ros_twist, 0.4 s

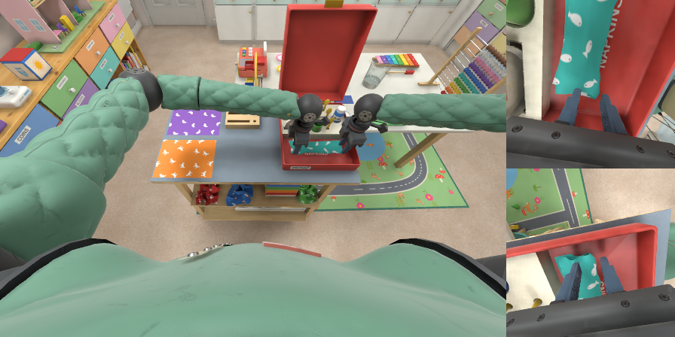R 596 -375 803, -1 -1 -100, -100 -2 1, 32. L 597 -180 802, -1 0 -100, -100 4 1, 32. Base. Head 0 60. Camera 130 -5 1457, 49 0 -87, 0 -100 0

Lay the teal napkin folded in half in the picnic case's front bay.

right_twist: {linear: {x: -0.001, y: -0.002, z: -0.002}, angular: {x: 0.00, y: 0.00, z: 0.00}}
right_gripper: {position: 0.026}
left_twist: {linear: {x: -0.007, y: -0.001, z: 0.001}, angular: {x: 0.00, y: 0.00, z: 0.00}}
left_gripper: {position: 0.026}
cmd_vel: {linear: {x: 0.000, y: 0.000}, angular: {z: 0.000}}
head: {pan: 0.00, tilt: 0.00}
